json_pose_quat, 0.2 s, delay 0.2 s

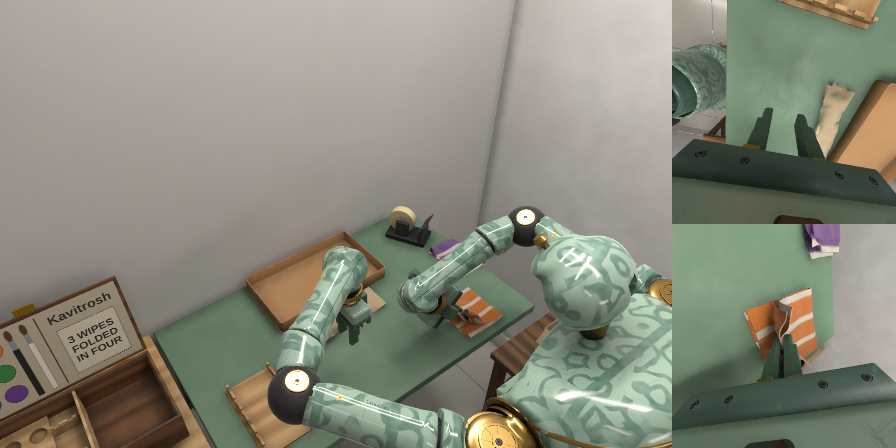R 492 -98 31, 0 -69 -72, 0 -72 69, 3. L 530 213 132, 0 -1 -100, 100 1 0, 32. Base. Camera -110 647 1087, 65 -42 -64, -57 -82 -4
{"right": {"position": [0.492, -0.098, 0.031], "rotation": [0.373, 0.928, 0.001, 0.001], "gripper": 0.003}, "left": {"position": [0.530, 0.213, 0.132], "rotation": [0.003, 0.702, 0.712, -0.004], "gripper": 0.032}, "base": [0.000, 0.000, 0.000]}

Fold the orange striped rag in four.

{"right": {"position": [0.492, -0.092, 0.021], "rotation": [0.388, 0.922, 0.002, 0.000], "gripper": 0.001}}
